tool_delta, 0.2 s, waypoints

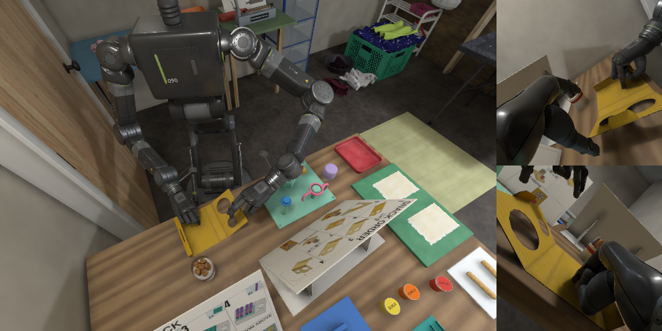R -228 820 322, 30 81 -51, 51 -59 -63, 0, tips 21 44 80, 17 48 125, 6 43 75, -10 40 67, -22 38 60. L -48 725 331, -40 87 -29, 70 50 51, 95, tips 15 9 124, 24 -101 125, 6 -101 125, -10 -40 66, -21 -39 60. Base. Camera 830, -3 81 58, 100 4 0

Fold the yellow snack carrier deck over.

R498493509502500500500t500500500i501493497m500500501r500500500l500500500 L490500520497497496490t500493500i500504500m500504500r500500500l499500499
